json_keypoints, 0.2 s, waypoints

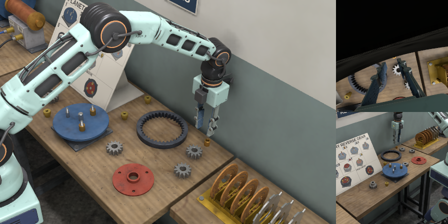R 669 -25 86, 4 1 -100, 13 -99 -1, 38. Base. Camera -28 -714 934, 48 61 -64, 82 -57 7
{"arm": {"points": [664.0, -26.4, 205.9, 665.6, 3.8, 86.2, 673.0, -53.7, 85.8]}, "base": [0.0, 0.0, 0.000]}

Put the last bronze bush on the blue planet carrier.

{"arm": {"points": [664.8, -28.0, 189.8, 667.6, 1.9, 70.1, 675.1, -55.6, 70.0]}}
